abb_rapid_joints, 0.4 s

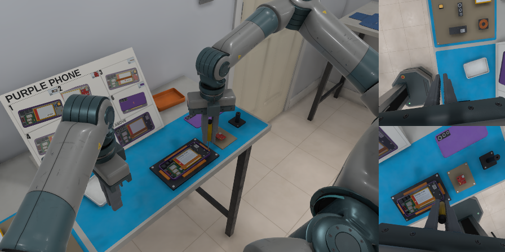R joints 114 11 -103 107 -69 76 -53, 496 40 934, 0 0 -100, -59 -81 1, 14. L joints 104 69 -83 119 -76 104 -38, 477 391 976, 0 0 -100, 100 0 0, 9. Torso joints 583. Base. Camera 83 537 1545, 53 -53 -66, -70 -71 0
T_ROB_R: MoveAbsJ [113.6,11.1,-102.9,106.5,-69.5,76.4,-53.4], vmax, fine, tool0;
T_ROB_R: g_MoveTo 14.1;
T_ROB_L: MoveAbsJ [103.6,68.6,-83.3,119.1,-76.0,104.3,-37.7], vmax, fine, tool0;
T_ROB_L: g_MoveTo 9.1;
Set_torso [583.3];
Set_base [0.0,0.0,0.0];

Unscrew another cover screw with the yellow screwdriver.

T_ROB_R: MoveAbsJ [120.2,9.2,-110.7,106.7,-64.2,68.6,5.8], vmax, fine, tool0;
T_ROB_R: g_MoveTo 0.0;
T_ROB_L: g_MoveTo 9.5;
Set_base [0.0,-0.1,0.0];
